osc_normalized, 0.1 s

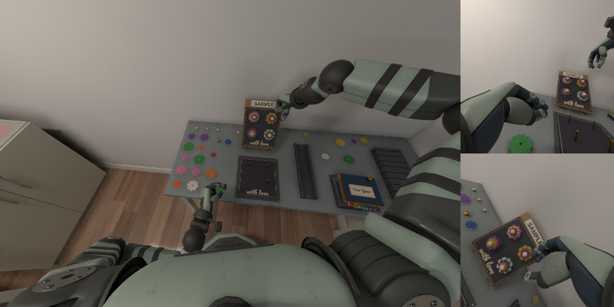R 563 -251 240, 0 0 -100, 100 7 0, 27, tips 12 20 104, 20 59 105, 5 59 105, -8 34 55. L 343 -5 103, 50 -78 -37, -86 -41 -30, 0, tips 13 -35 104, 20 -42 105, 6 -42 105, -9 -35 50. Base. Head -6 57. Camera 122 -9 685, 53 -5 -84, -10 -99 0

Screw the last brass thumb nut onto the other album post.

[0.049, 0.147, -0.017, 0.002, -0.004, -0.104, 0.32, 0.000, 0.000, 0.000, 0.000, 0.000, 0.000, 0.000, 0.000, 0.000, 0.000, 0.000, 0.000, 0.002, 0.002, -0.001, 0.000, 0.000, 0.000, 0.99, 0.000, 0.000, 0.000, 0.000, 0.000, 0.000, 0.000, 0.000, 0.000, 0.000, 0.000, 0.000, 0.000, 0.000, 0.000, 0.000, 0.000]
